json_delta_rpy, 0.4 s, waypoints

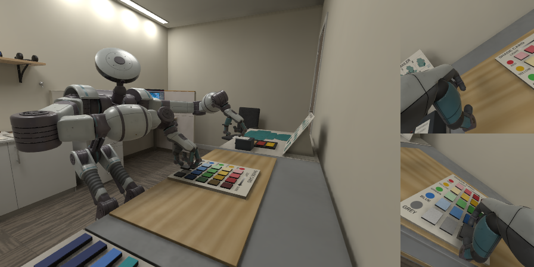R 712 -42 40, 0 0 -100, 99 12 0, 19, tips 25 30 133, 26 84 136, 9 56 79. L 769 357 131, 0 0 -100, -99 -13 0, 27, tips 24 -25 133, 25 -91 135, 9 -54 93. Base. Camera 1230 -721 368, -54 82 -19, 83 55 3

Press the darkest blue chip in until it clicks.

{"right": {"position": {"x": 0.2, "y": 0.7, "z": -4.3}, "rotation": {"roll": 0.2, "pitch": 0.3, "yaw": 0.0}, "grip": 0.03, "thumb": {"thumb_x": -0.1, "thumb_y": 4.4, "thumb_z": -1.8}, "index": {"index_x": 0.9, "index_y": -6.2, "index_z": -2.0}, "middle": {"middle_x": 0.0, "middle_y": -0.6, "middle_z": 0.6}}, "left": {"position": {"x": 0.4, "y": 0.6, "z": -0.1}, "rotation": {"roll": 0.2, "pitch": 0.0, "yaw": 0.1}, "grip": 0.22, "thumb": {"thumb_x": 0.5, "thumb_y": -0.7, "thumb_z": 0.1}, "index": {"index_x": -0.2, "index_y": -1.0, "index_z": 0.8}, "middle": {"middle_x": 0.0, "middle_y": 0.0, "middle_z": -0.7}}, "base": {"forward": 0.2, "left": 0.1, "turn_left": 0.0}}
